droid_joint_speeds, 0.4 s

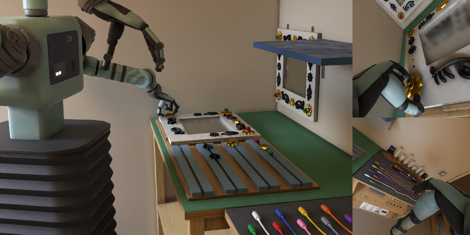R joints 30 122 -16 117 124 -64 46, 397 -394 395, 0 0 -100, 100 0 0, 81, tips 13 -10 103, 18 89 104, 3 90 105. L joints -41 57 25 98 56 -50 52, 207 662 32, 1 1 -100, -71 -71 -1, 28, tips 12 -12 91, 14 -68 92, 5 -38 52. Torso joints 342. Base. Camera 638 -1148 495, -21 95 -24, 98 21 -3

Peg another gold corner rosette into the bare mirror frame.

[0.00, 0.00, 0.00, 0.00, 0.00, 0.00, 0.00, 0.00, 0.000, 0.000, 0.000, 0.000, 0.000, 0.000, 0.000, 0.000, 0.000, 0.03, -0.02, -0.03, -0.03, -0.03, 0.02, -0.01, 0.69, -0.001, 0.017, 0.005, -0.003, -0.023, 0.008, 0.000, 0.000, 0.000, 0.000, 0.000, 0.000, 0.000]
